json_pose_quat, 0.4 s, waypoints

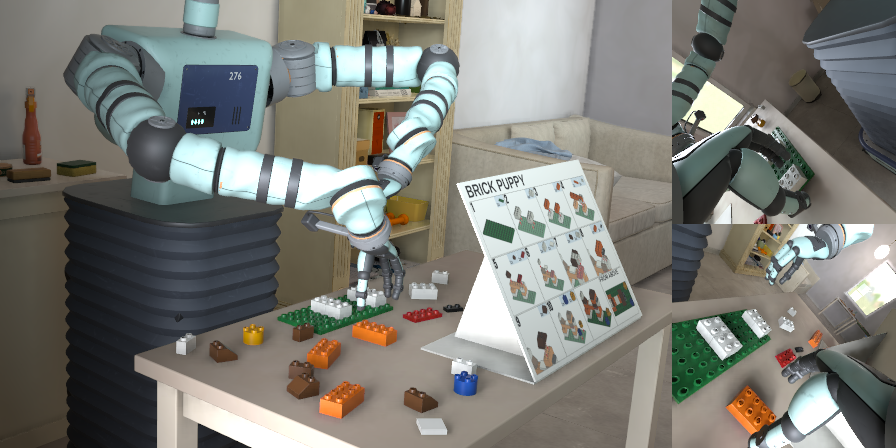R 564 -71 68, 0 -1 -100, -9 100 -1, 72, tips 13 -3 104, 17 81 105, 3 82 106. L 401 105 102, 0 0 -100, 6 100 0, 42, tips 13 -12 105, 18 -67 106, 4 -67 106. Base. Camera 1331 -1106 467, -62 75 -22, 76 65 5
{"right": {"position": [0.564, -0.071, 0.068], "rotation": [0.000, 0.043, -0.999, 0.003], "gripper": 0.072, "thumb": [0.013, -0.003, 0.104], "index": [0.017, 0.081, 0.105], "middle": [0.003, 0.082, 0.106]}, "left": {"position": [0.401, 0.105, 0.102], "rotation": [0.000, -0.032, -0.999, 0.000], "gripper": 0.042, "thumb": [0.013, -0.012, 0.105], "index": [0.018, -0.067, 0.106], "middle": [0.004, -0.067, 0.106]}, "base": [0.000, 0.000, 0.000]}

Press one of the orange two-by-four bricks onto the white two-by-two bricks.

{"right": {"position": [0.563, -0.072, 0.048], "rotation": [-0.004, 0.039, -0.999, 0.003], "gripper": 0.049, "thumb": [0.013, 0.010, 0.105], "index": [0.017, 0.069, 0.105], "middle": [0.003, 0.070, 0.106]}}
